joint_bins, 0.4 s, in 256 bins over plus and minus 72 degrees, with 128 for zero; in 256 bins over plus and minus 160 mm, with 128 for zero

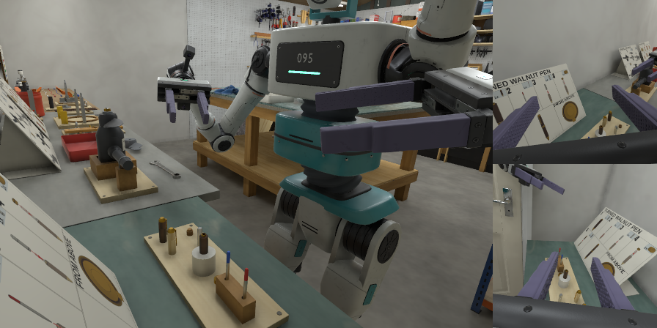R joints 14 28 2 133 85 -76 151, 409 -74 271, 35 89 -29, 94 -34 6, 58. L joints 148 14 128 126 85 99 -150, 419 300 329, 67 -72 -18, -71 -69 14, 128. Torso joints 379. Base. Camera 702 522 385, -57 -76 -32, -80 59 4

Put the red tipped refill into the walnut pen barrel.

141 114 93 120 95 130 141 61 128 128 128 128 128 128 128 255 128 128 128 128
